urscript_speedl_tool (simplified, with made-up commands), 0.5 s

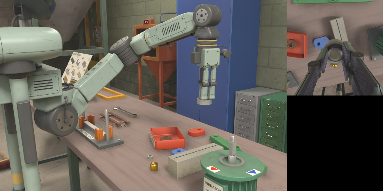R 197 219 946, -1 100 1, 27 1 -96, 25. Base. Camera 469, -1 23 97, 100 2 0

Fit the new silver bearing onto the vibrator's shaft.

speedl(in_tool([-0.045, 0.232, 0.000, -0.01, 0.00, -0.07]), a=5)
rq_move(255)
set_base([0.000, 0.000, 0.000])
